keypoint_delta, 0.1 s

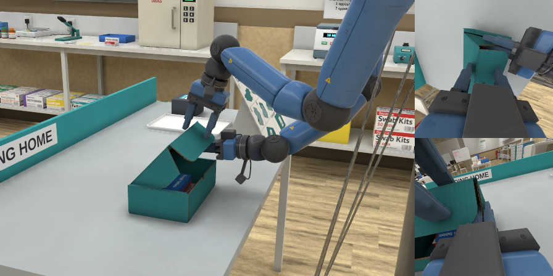R -21 427 1240, -94 9 33, 33 3 94, 7. L -18 362 1186, -30 95 9, 91 31 -29, 52. Base. Camera 546, 1 31 95, 100 -2 0

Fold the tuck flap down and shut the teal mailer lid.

R501500500502499505498498494 L501486499496500502497497502 B500500500
